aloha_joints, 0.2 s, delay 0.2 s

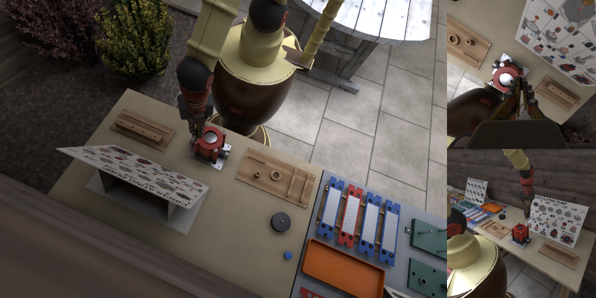R joints 7 -2 33 108 -1 42 -43, 469 -60 1022, -2 -1 -100, 59 -81 0, 4. Torso joints 257. Base. Camera 827 124 1756, -41 -9 -91, -39 92 8
[0.129, -0.043, 0.576, 1.887, -0.019, 0.735, -0.744, 0.03, 0.257, 0.000, 0.000, 0.000]

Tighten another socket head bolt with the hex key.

[0.151, -0.043, 0.578, 1.884, 0.003, 0.732, 0.200, 0.00, 0.257, 0.000, 0.000, 0.000]
